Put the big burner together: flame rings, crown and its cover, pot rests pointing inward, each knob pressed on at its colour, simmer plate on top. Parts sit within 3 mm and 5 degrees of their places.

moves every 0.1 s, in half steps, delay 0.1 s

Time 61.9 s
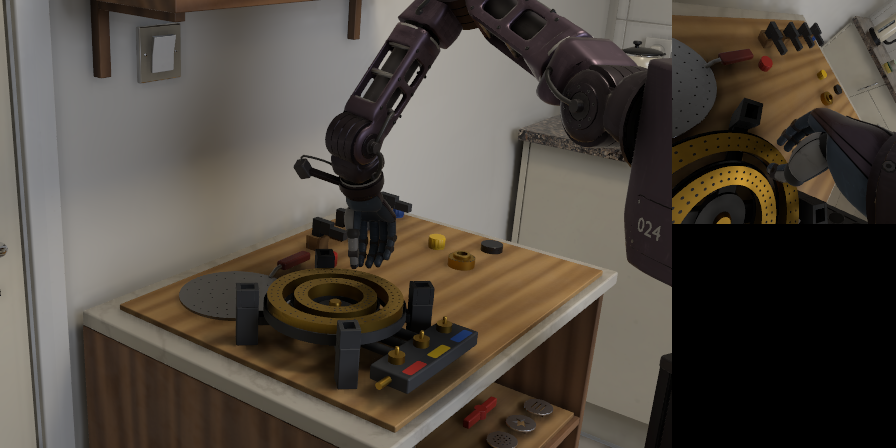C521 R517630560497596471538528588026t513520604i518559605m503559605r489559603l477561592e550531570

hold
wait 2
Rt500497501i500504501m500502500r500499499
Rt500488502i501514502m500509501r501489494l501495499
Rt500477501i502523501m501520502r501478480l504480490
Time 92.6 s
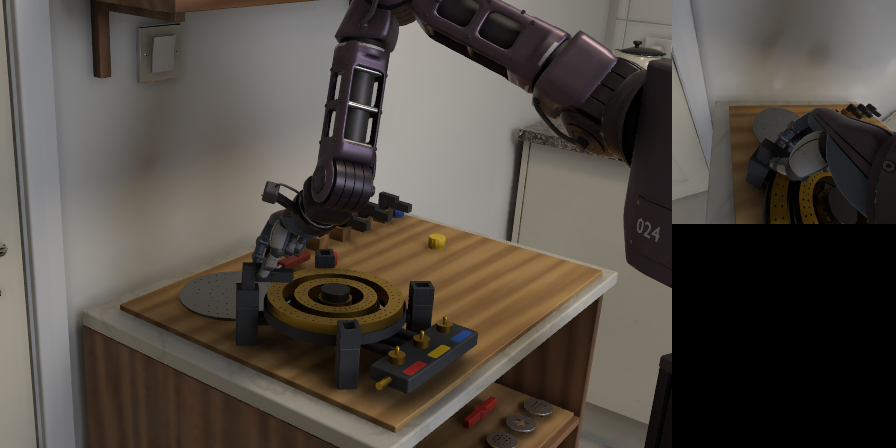C521 R483625536460591495479497598009t513528605i520550605m504549605r491536547l482535543e522528540

Rt500495500i500505500m500504500
Rm500504500
Ri500501500
Ri500500501m500502500r500500502l500499503
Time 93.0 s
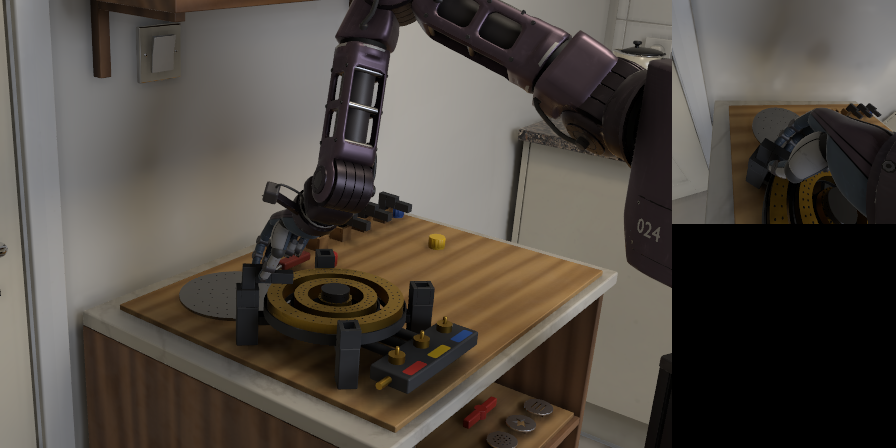C521 R483625536460591495479497598019t513523605i520555605m504553605r491536547l482535543e522528540

Rm501502500r500499503
Ri500501500r500498506l501498505
Rl500500503
Rr500500503l500500502
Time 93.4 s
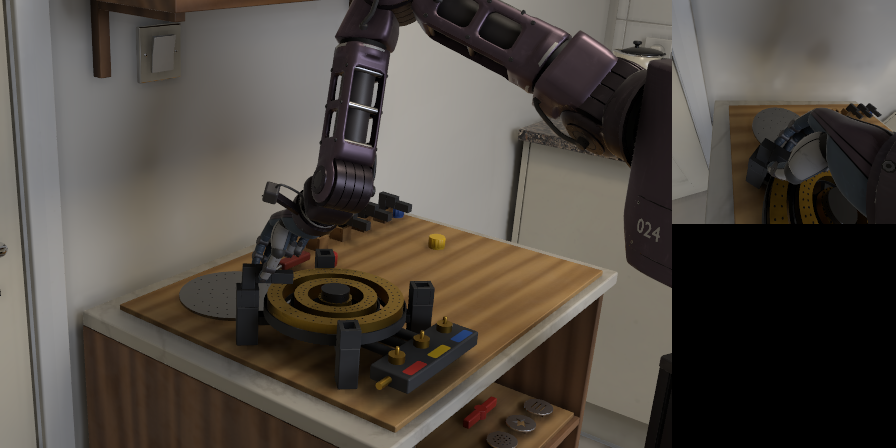C521 R483625536460591495479497598021t513522605i520555606m505556605r491535550l482534546e522528540

Rr500500502l500500501
Rt500501500r500500502l500500501
R501490498
R501472498l500500501
R505460507500502500500t500498500i500502500m500502500
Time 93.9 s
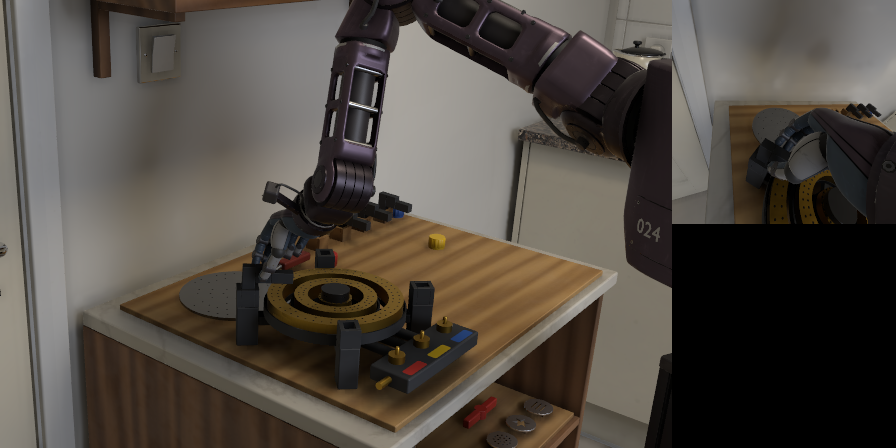C521 R483625536460592495479497598021t513522605i520556605m505556605r491534555l481534548e523527540

R512464523499506502500l501500501
R520472549499512502500e532474528
R527480578499520502500e538478536
R534484602499526502500l500499500e543480542
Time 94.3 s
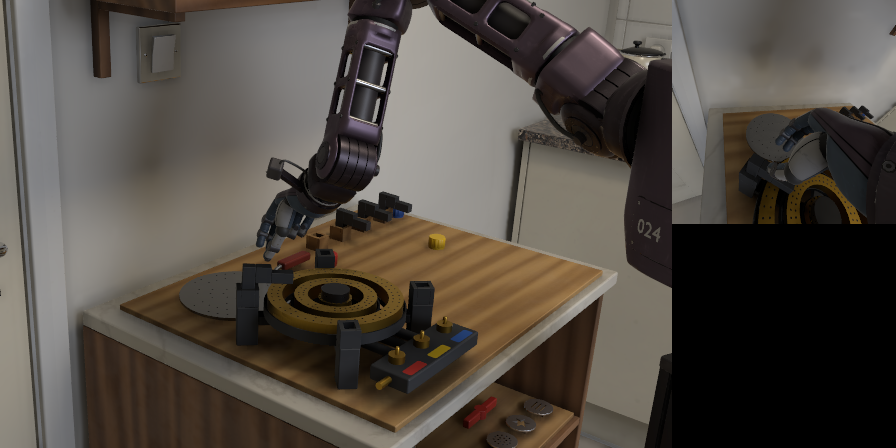C521 R485618541459591495483497598024t513521605i520558605m505558605r491534555l482534550e528522544

R540492614500528500500e543486542
R541496618502528501500e538490536
R541500618502528501500e532494531
R542502621500530503500e527498527
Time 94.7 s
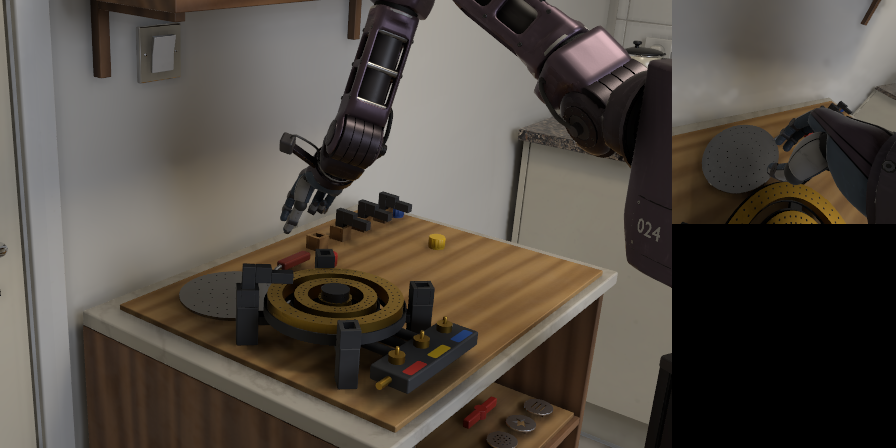C521 R491616560459591501499498600025t513521605i520558605m505558605r491534555l482533550e536518552

R540506619499530502500
R540508619500530500500
R540510619500530500500
R540512617500528500500
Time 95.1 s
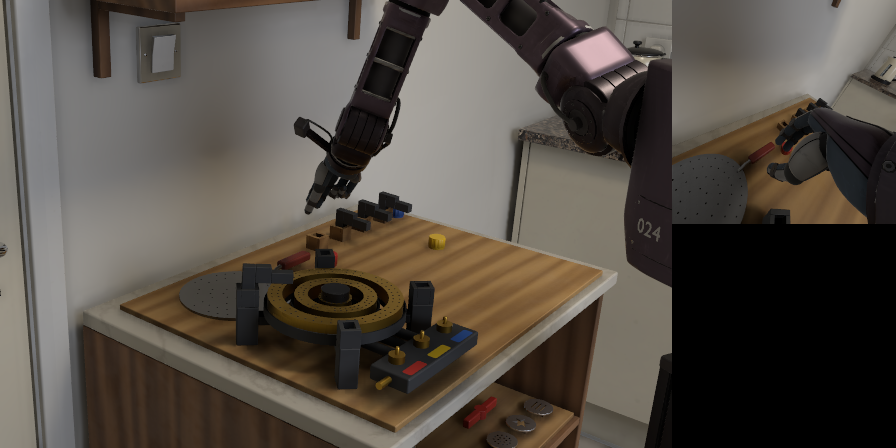C521 R500617588459591510521499598025t513521605i520558605m505558605r491534555l482533550e541518557

R538516615500528500500
R538520615503530500500
R538524615503530500500
R539530611500528500500
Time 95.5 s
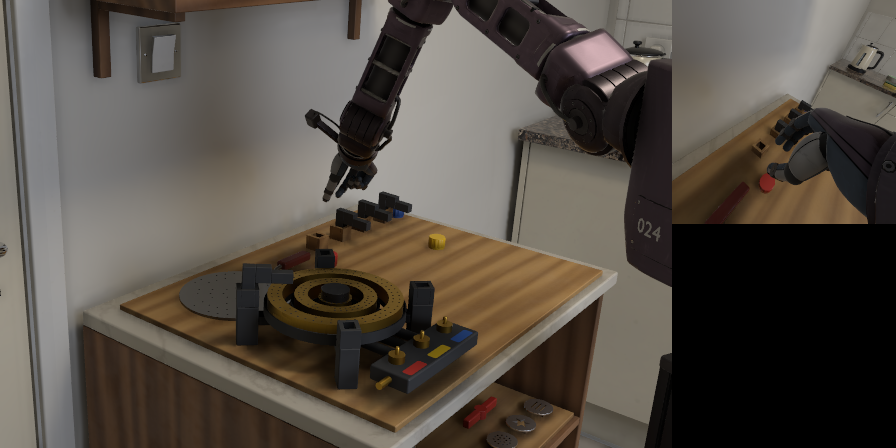C521 R506620609461591516538500592025t513521605i520558605m505558605r491534555l482533550e542524562

R535534603500526500500
R530536588500524500500
R521532560500518500500
R514522534500510500500
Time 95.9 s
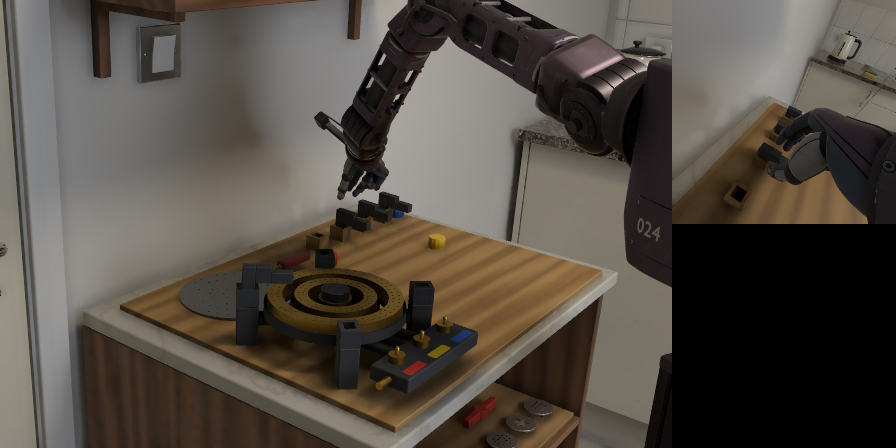C521 R514628634465591524557500582025t513521605i520558605m505558605r491534555l482533550e543538568

R507510513
R503502503502502501500
hold
R500500497
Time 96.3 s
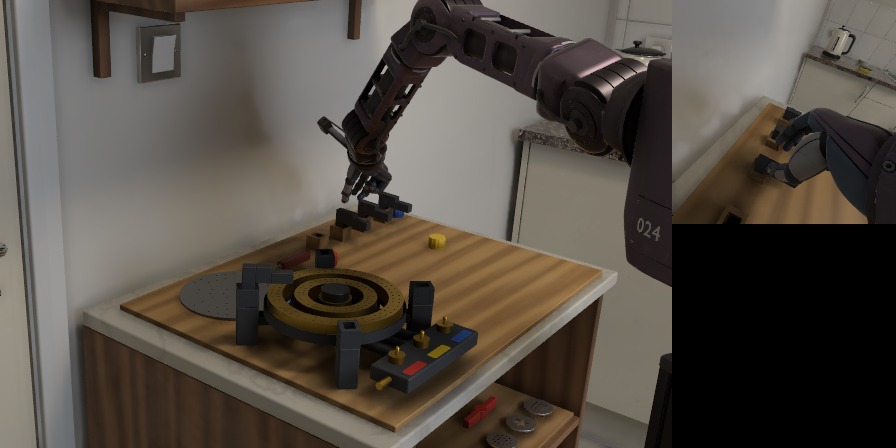C521 R516631639466591525560501580025t513521605i520558605m505558605r491534555l482533550e544543570

hold
hold
R501520496501502498500
R501540493t500506500i500496500m500495500
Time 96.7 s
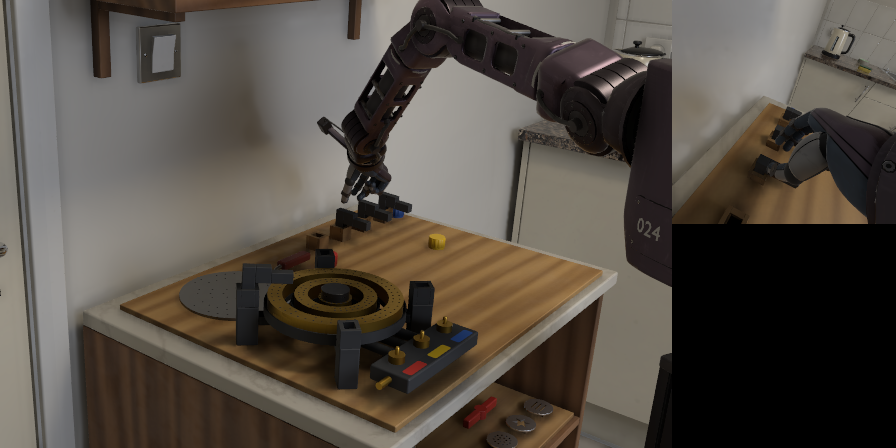C521 R516631639466591525561501579025t513521605i520558605m505558605r491534555l482533550e544543570

R499548494
R500542497i500496500m500495500
R501524498t500505500i500496500m500495500
Rt500505500i500496500m500495500
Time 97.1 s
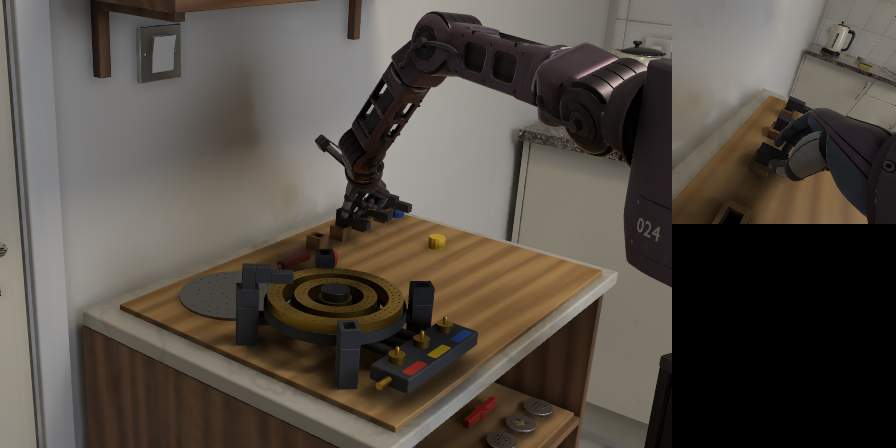C521 R516639639467591526561500579016t513525605i520554605m505554605r491534555l482533550e546551572

Rt500500499i500495500m500495500
Rt500500499i500495500m500500499
Rt500507498i499499499m500497498
Rt501516496i499496498m500494497r500500498l501500499
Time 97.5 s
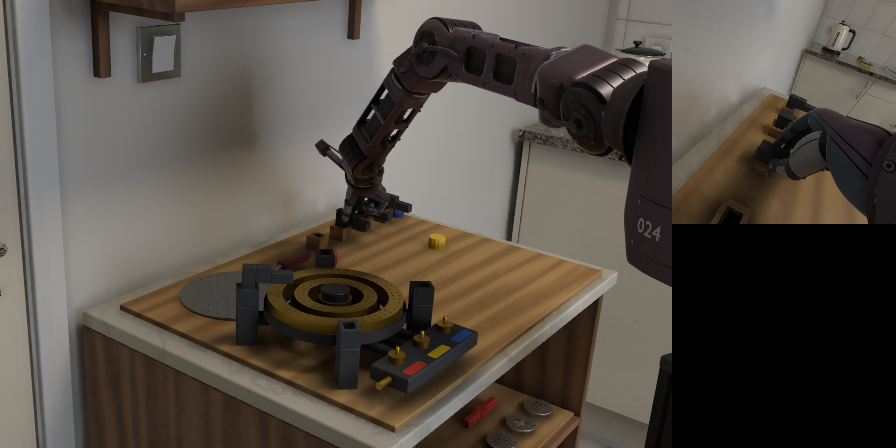C521 R516641639467591526561500579012t513526605i520550606m505550606r491534555l482533550e546553573

Rt502523492i498493497m500491496l501500498
R501498496t502523491i498490496m500489495r500500497
Rm499489495l501500498
R501496496t502521492r500500498l501500498
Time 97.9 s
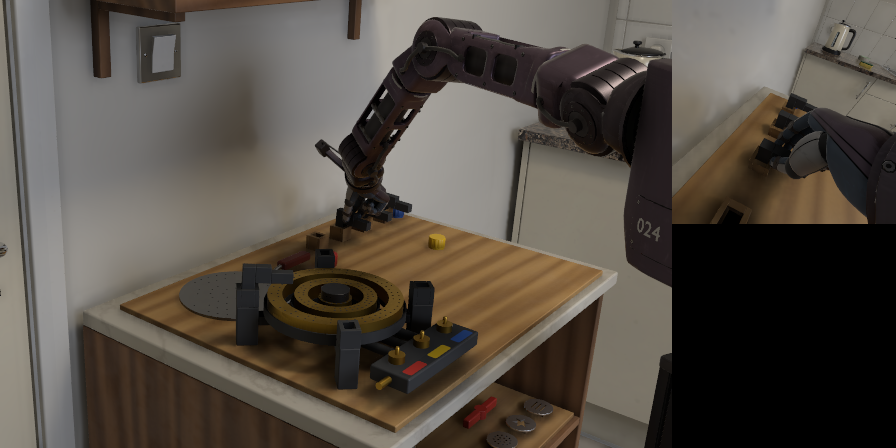C521 R516641639467591526561500579009t513529604i520551605m506551605r492534553l482533548e546553573

R501480496r500500498
R501460496r500500498l500500498
R501444493500504500500
R499440482500508500500r500500498l500500498
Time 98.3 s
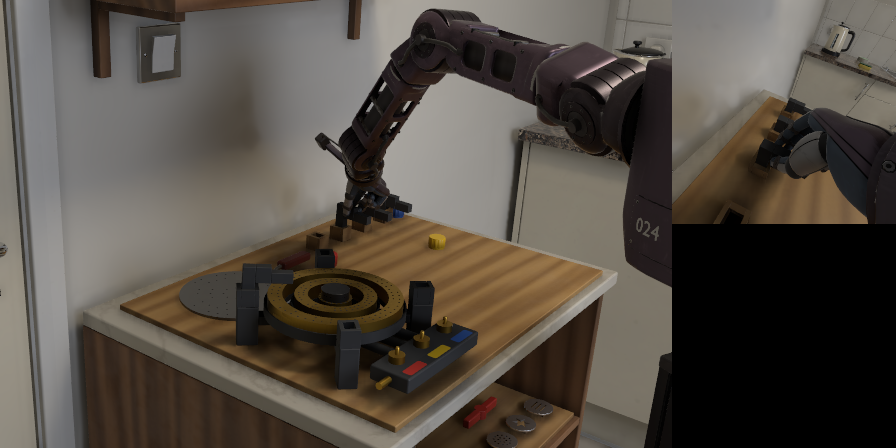C521 R516636639467591526562500579009t513529605i520550605m505550605r492534551l483533545e545549572

R494440457500516500500
R489440430500522500500
R484444402500530500500e479434462
R482452385500534500500r500501499l500501499
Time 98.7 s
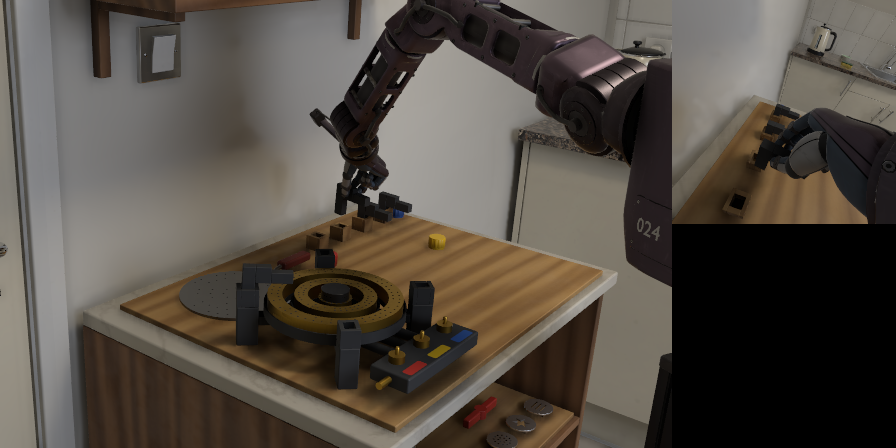C521 R515625630470591530571500571009t513529605i520550605m505550605r492534549l482533544e543537567

R481462377500536500500
R480470374498536499500
R482476373498536499500
R482482373498536499500r500501499l500501500
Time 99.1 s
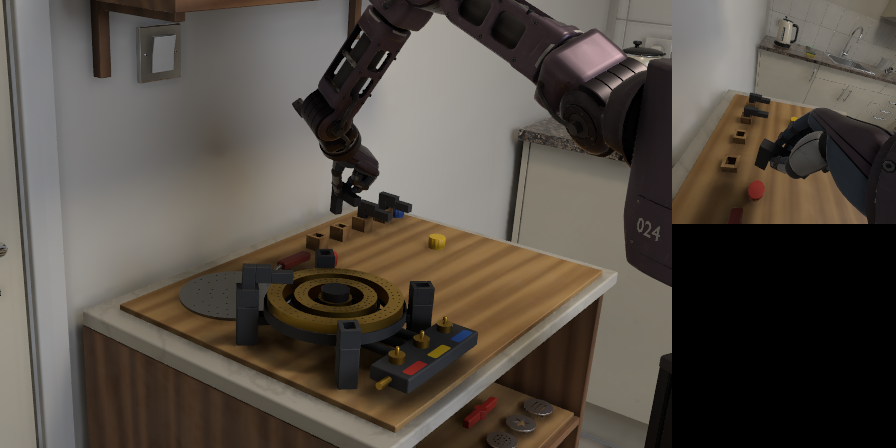C521 R511618609477590536584500554009t513529605i520550605m505550605r492534548l482534543e538527559

R480486374500534500500e464494458
R480492371500536500500e451496440
R480498374500534500500e444498427
R483506387497532500500e453506437
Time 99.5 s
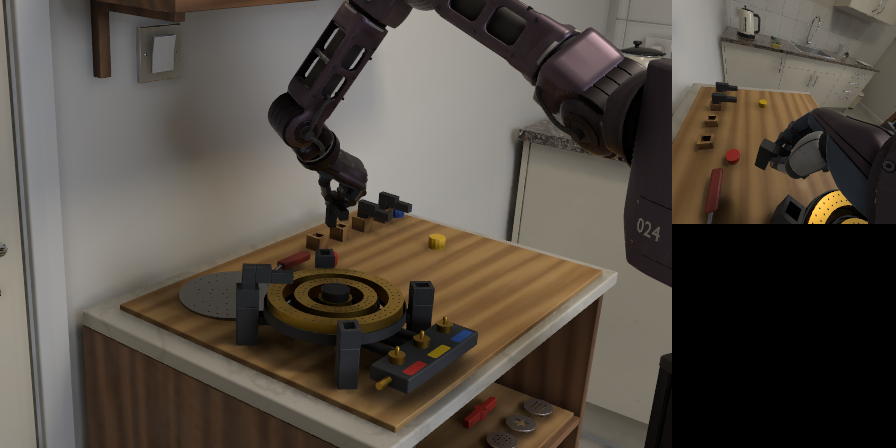C521 R507615581488590541596499529009t513529605i520550605m505550605r492535547l482535543e531524550

R488510413497524500500e467512458
R492510440497518500500
R497506469499510502500
R498504486
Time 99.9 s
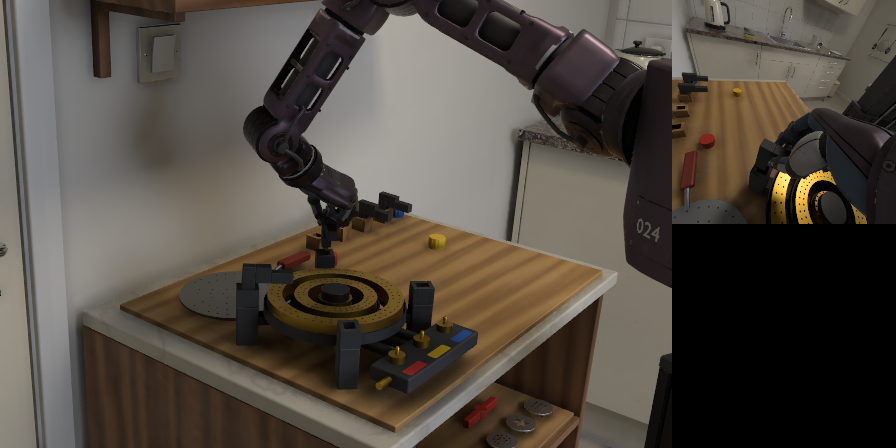C521 R505617565494591542599499514009t513529605i520550605m505550605r492535547l482535543e524525540

hold
R503498497
hold
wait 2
R503500500498500499500
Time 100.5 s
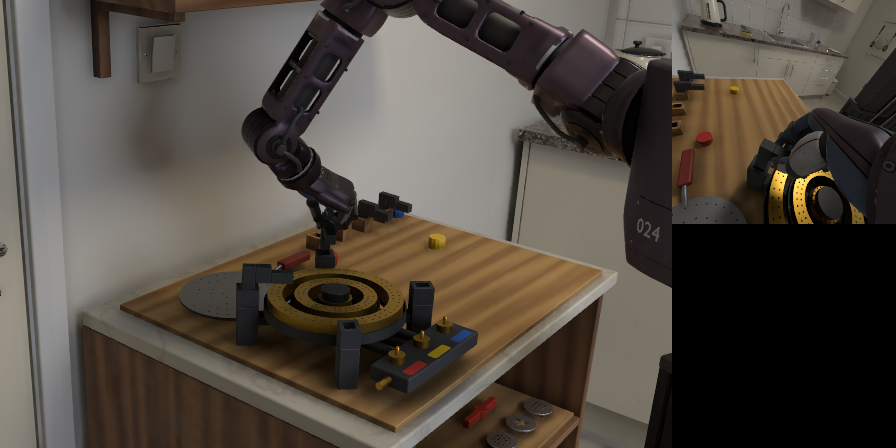C521 R505617565494591542599500513009t513529605i520550605m505550605r492535547l482535543e523526540

R502502504495500496500
R501506506495498493500
R502508504
R503510500498500499500
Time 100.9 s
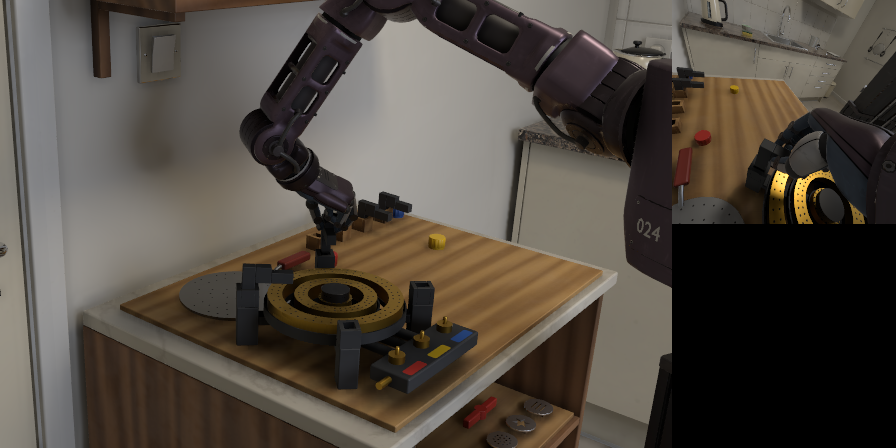C521 R505619566497592539599497514009t513529605i520550605m505550605r492535547l482535543e523527541

R503510497
R503510497
R501510498
R501510498
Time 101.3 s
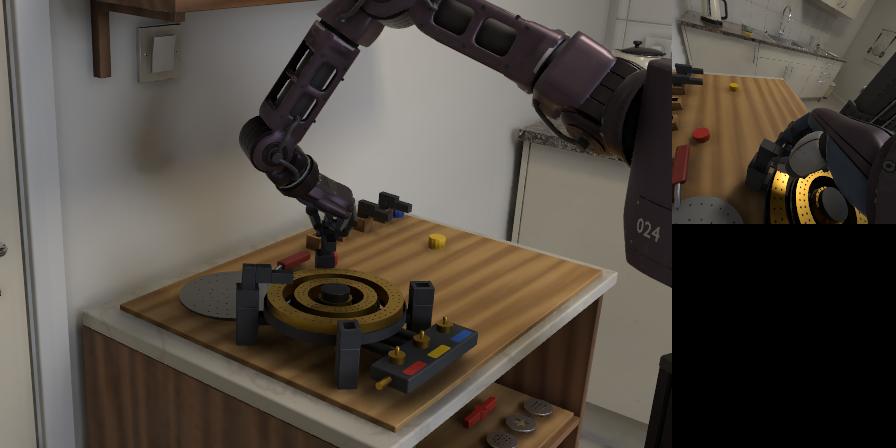C521 R505621565497592539599497514009t513529605i520550605m505550605r492535547l482535543e522529541

R501510498
R504510498
R504508498
R504510498
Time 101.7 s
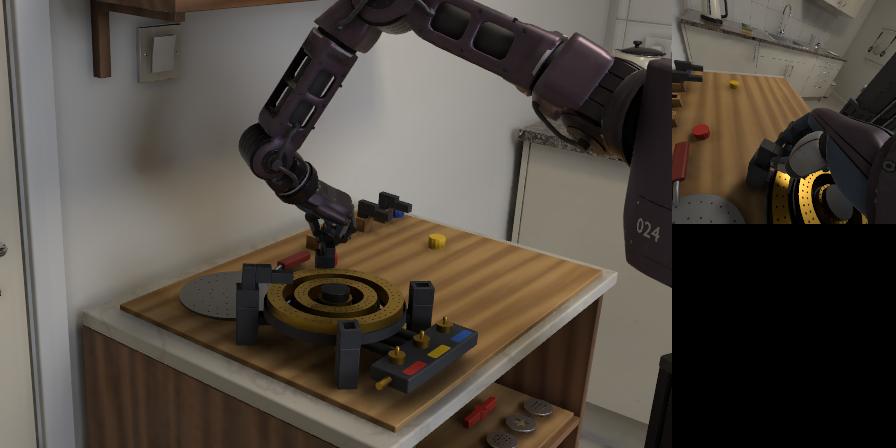C521 R505624565497592539599497514009t513529605i520550605m505550605r492535547l482535543e521531541

R501510498t501514495i499493498m500493497r500501500
Rt500503499i500498499m500498499r500501500
Rt500498500i500502500m500501500r500499500
Rt500497500i500504500m500504500r500499500
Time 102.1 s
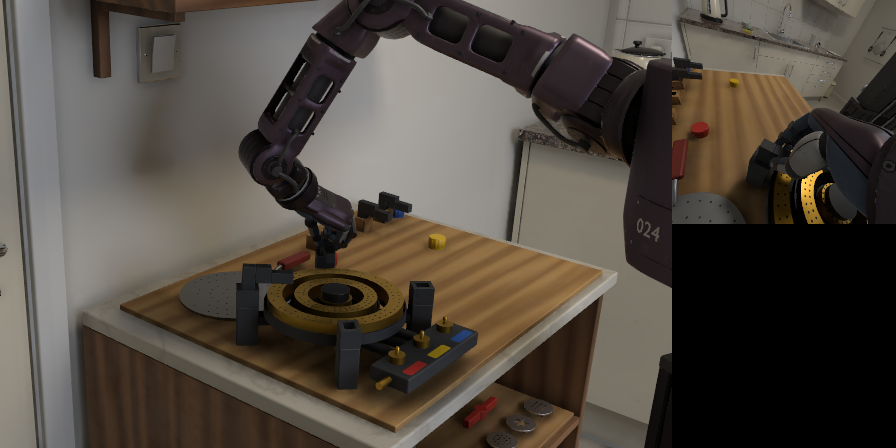C521 R505625565497592539599497514011t512528605i520551605m505551605r492536547l482535543e521533541

Rt500494500i500506500m500506500r500499501l500500501
Ri500505500r500498502
Rt500497500i500502500m500502500r500499505l500499504
Rr500500504l500499503
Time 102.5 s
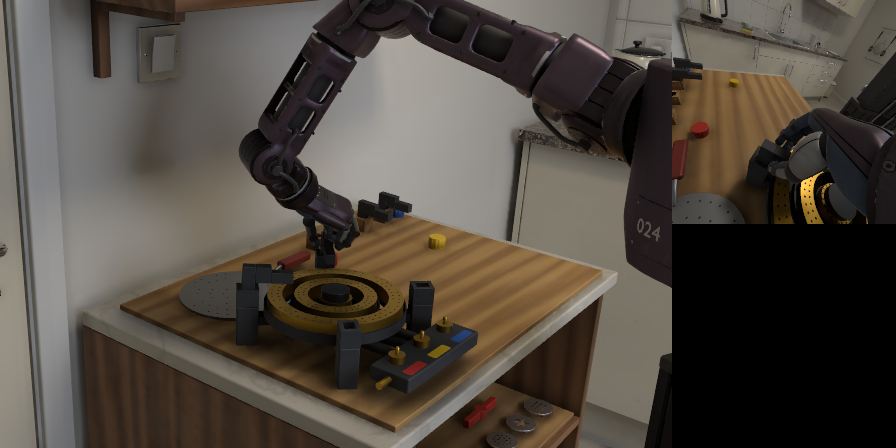C521 R505625565497592539599497514021t512523605i520556605m505556605r492534548l482535544e521533541

Rr500500503
Rr500500503l501499503
Rr500500503l501499503
hold
hold
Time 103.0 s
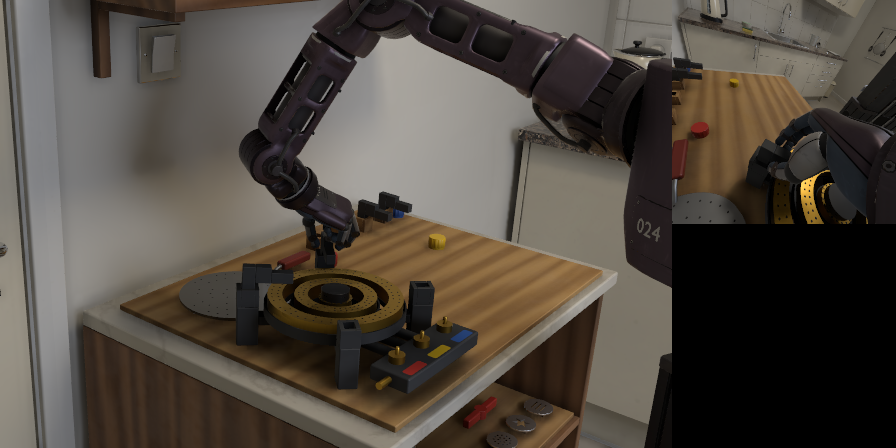C521 R505625565497592539599497514022t512522605i520557605m505556605r492534554l482533548e521533541

R501480498
R502462501500498500500t500499500i500501500m500502500
R507458513500496500500
R512468533502490501500
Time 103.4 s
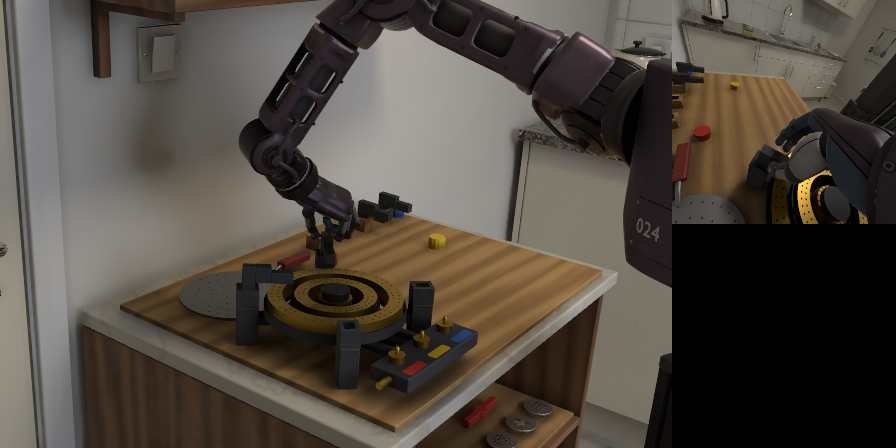C521 R505621566497592539599497515023t512522605i520557605m505557605r492534555l482533550e522530541

R520476562502484501500
R526482590503478500500
R530488609504474501500
R532494613503470503500
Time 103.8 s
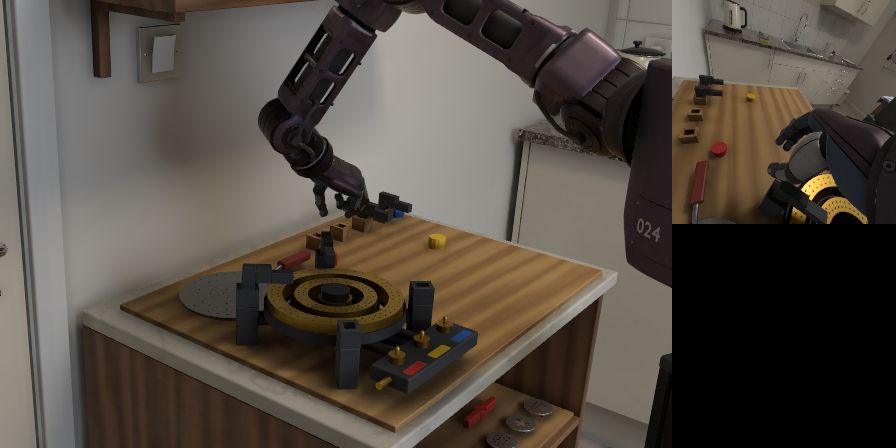C521 R508616580492592539596498527024t512521605i520557605m505558605r492534555l482533550e528525546

R533500616503470503500
R533502619503470503500
R533506622503470503500
R532510620503470503500
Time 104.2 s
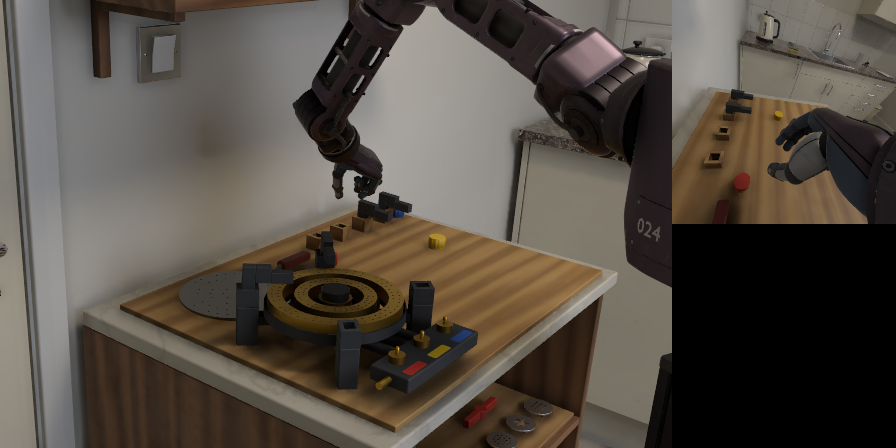C521 R514617601483591537590499543024t512521605i520557605m505558605r492534555l482533550e535524554

R533514619502470501500
R533518619502470501500
R530522616502470501500
R530528616502470501500
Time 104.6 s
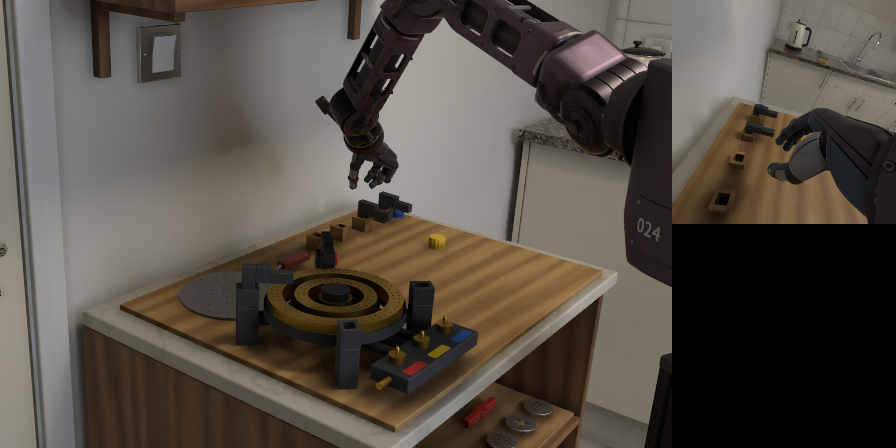C521 R520620625475591533579500561024t512521605i520557605m505558605r492534555l482533550e540529562

R527534607502472501500
R525538597502474501500
R518534571502480501500
R512526546502484501500
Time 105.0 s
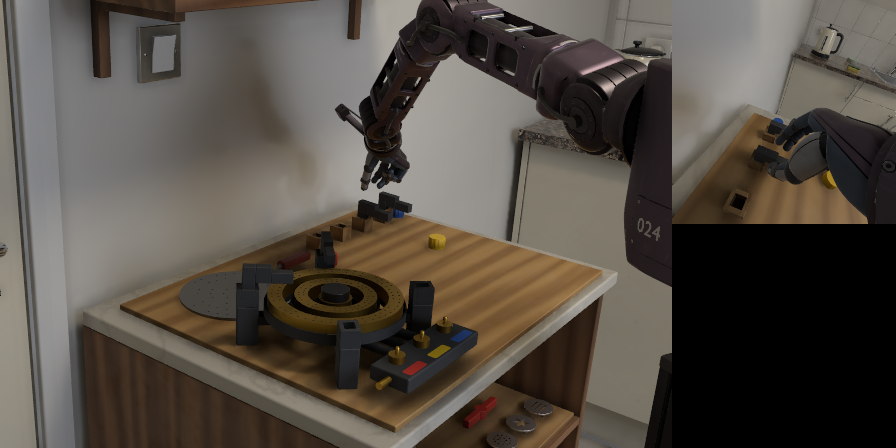C521 R525628649468591526565501576024t512521605i520557605m505558605r492534555l482533550e546542571

R505514522
R502506507
R500500500
hold
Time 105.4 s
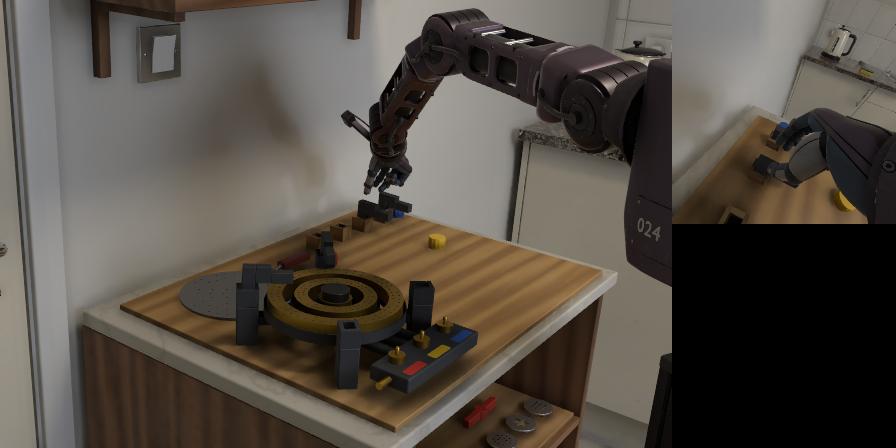C521 R526631653466591525561501579024t512521605i520557605m505558605r492534555l482533550e549550574

hold
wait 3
R499498494
hold
R499498494
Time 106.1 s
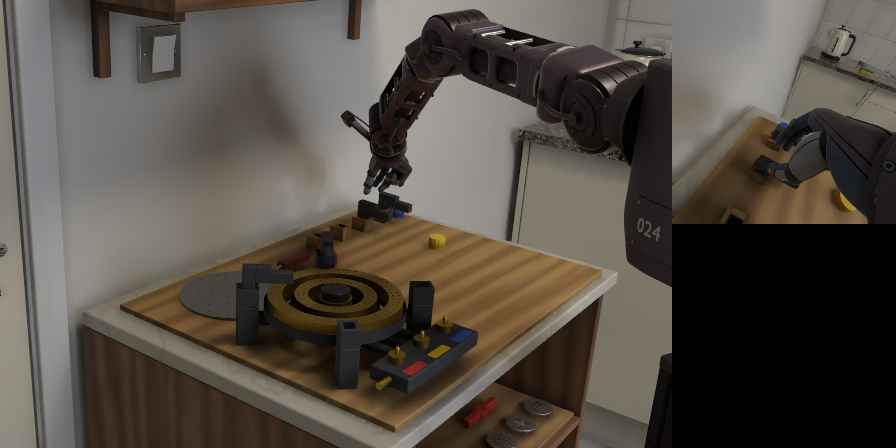C521 R526631654466591525561500579024t512521605i520557605m505558605r492534555l482533550e549550574

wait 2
R502512494
R501526493
R501534493
R501534496t501506500i500496500m500495500
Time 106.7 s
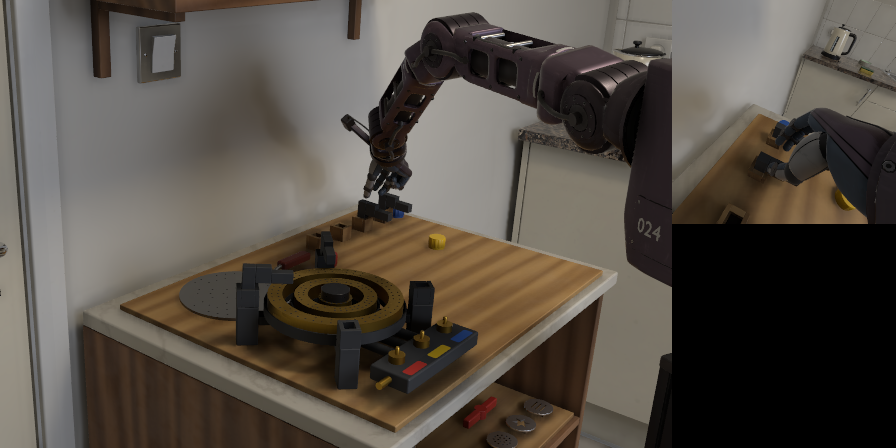C521 R526633653466591525561500579024t512521605i520557605m505558605r492534555l482533550e549552574

R501530496
R502526494t500506500i500496500m500495500
R502514494t500505500i500496500m500495500
R501504496t500505500i500496500m500495500
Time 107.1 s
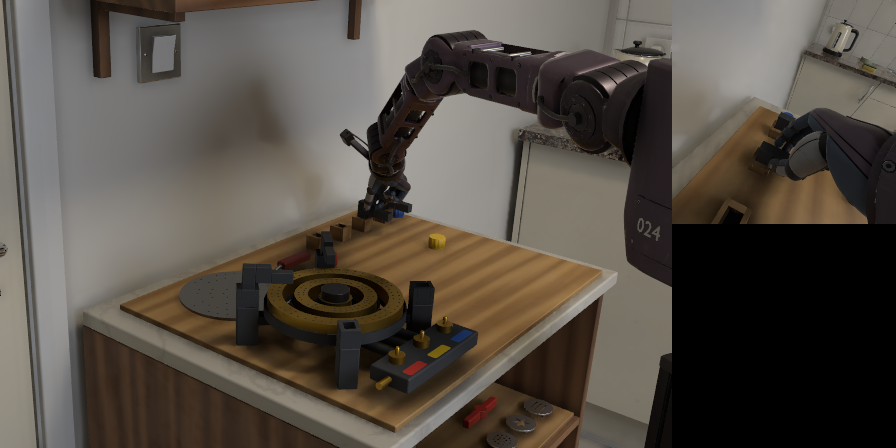C521 R526640653466591525561501579015t513527605i520554605m505554605r492534555l482533550e549558575

Rt500501500i500496500m500497500
Rt500503499i500499500
Rt501511496i499497498m500495497r499500499
Rt502520493i499493497m500492496r500500497l500500498
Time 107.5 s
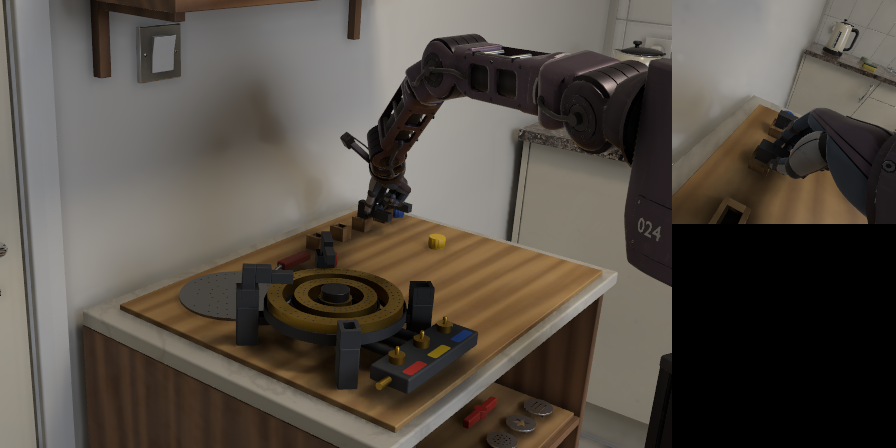C521 R527641653466591525561500579012t512527605i520551606m505551606r492534555l482533550e550559575

Rt502523491i498491497m500490495
R501488496
R501470496i499490497r500500498l501500498
R499454494503502500500m499489495r500500498
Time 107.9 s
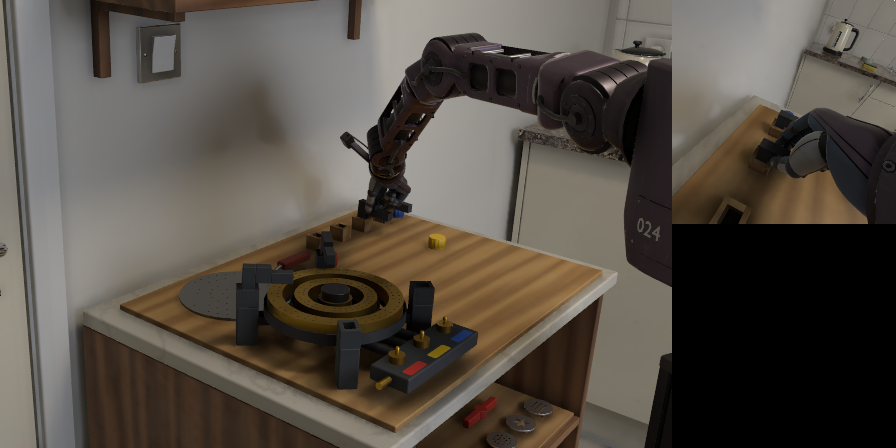C521 R526640653466591525561501579009t513530605i519551605m506551605r492534552l482533548e550558575

R502446488503506500500r500500498l501500498
R503448474500516500500
R502450456500530500500r499500498l500500498
R501456432500544500500
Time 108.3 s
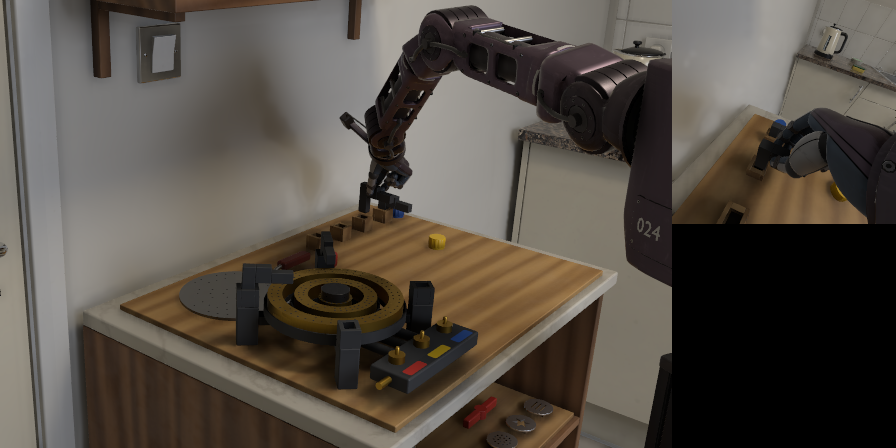C521 R527630650468591528567500574009t513530605i521551605m506551605r492534550l483533545e548549573

R500460413500552500500
R503462400500558500500t503521491r500501498l500501499
R503468397500562500500
R504474396500562500500
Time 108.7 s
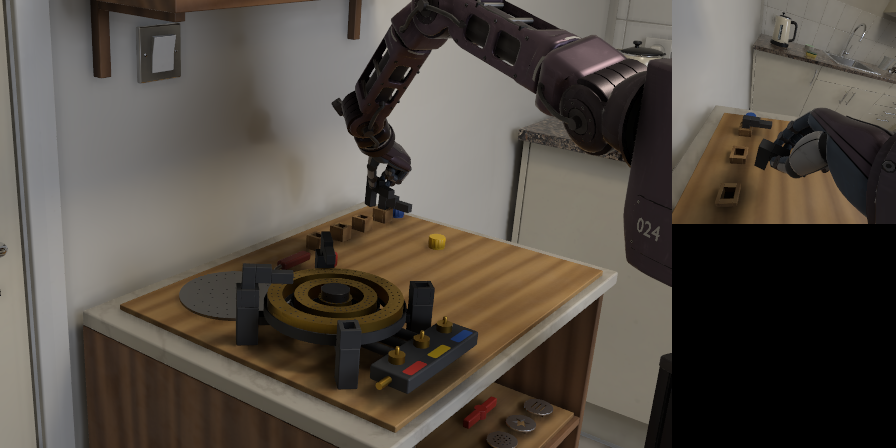C521 R528622634480590538589500546009t513530605i521551605m506551605r492534548l482533544e544536568

R504478396497562500500
R504482396497562500500e485486483
R504484393500562500500e483492483
R503486394500562500500e474490474
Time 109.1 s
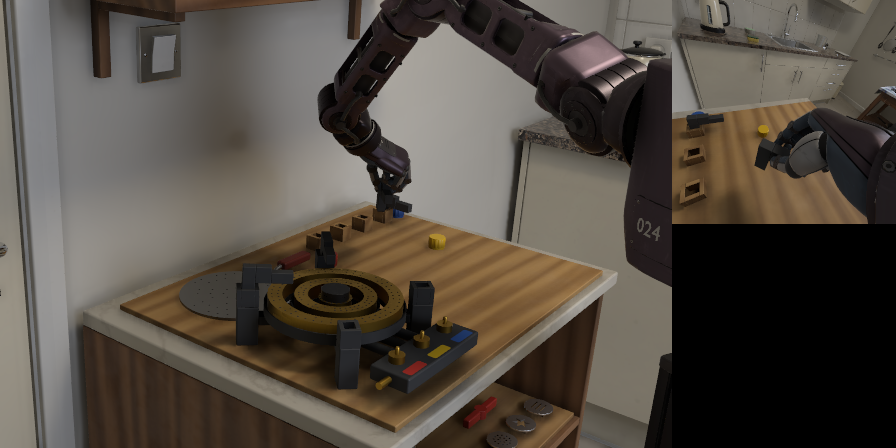C521 R529618614498590543600500505009t513530604i521551605m506551605r492534548l482534543e541531564

R504488396497562500500e465490464
R504488396497562500500e460488457
R504490396500562500500e474490469
R504492396500562500500e488492483
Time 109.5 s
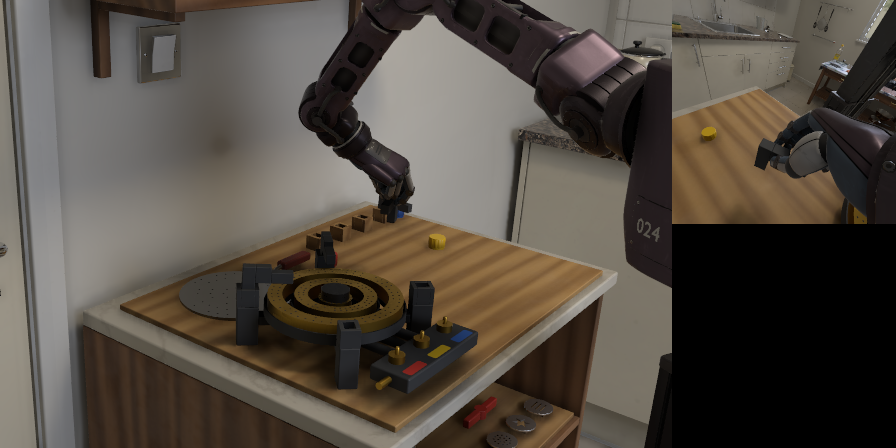C521 R530616593515590540593500464009t513530604i521551605m506551605r492534548l482534543e535527557

R506496397499562502500
R506496397499562502500
R504498398497562500500
R504500396497564500500
